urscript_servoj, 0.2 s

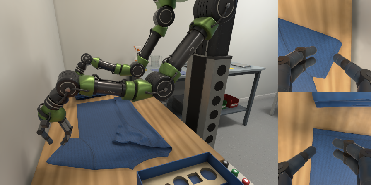R joints 12 22 87 -161 73 -28, 654 -308 893, 1 0 -100, -96 -28 -1, 31, tips 0 -25 145, 12 23 146, -12 23 147. L joints 2 32 72 10 -64 164, 730 227 902, 2 0 -100, 98 -22 2, 31, tips 0 25 145, 12 -23 146, -12 -24 146. Torso joints 633. Base. Camera 593 803 1284, -30 -89 -35, -95 32 0
servoj([0.2091, 0.3816, 1.5232, -2.8168, 1.2679, -0.4881]) # right
rq_move(193) # right
set_thumb([0.000, -0.025, 0.145]) # right
set_index([0.012, 0.023, 0.146]) # right
set_middle([-0.012, 0.023, 0.147]) # right
servoj([0.0375, 0.5610, 1.2597, 0.1831, -1.1181, 2.8603]) # left
rq_move(193) # left
set_thumb([0.000, 0.025, 0.145]) # left
set_index([0.012, -0.023, 0.146]) # left
set_middle([-0.012, -0.024, 0.146]) # left
set_torso([0.633])
set_base([0.000, 0.000, 0.0000])

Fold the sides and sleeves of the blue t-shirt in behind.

servoj([0.1981, 0.3868, 1.4643, -2.8366, 1.2197, -0.4773]) # right
rq_move(192) # right
servoj([0.0306, 0.5945, 1.1427, 0.1819, -1.0517, 2.8617]) # left
rq_move(192) # left
set_base([0.000, 0.000, 0.0001])
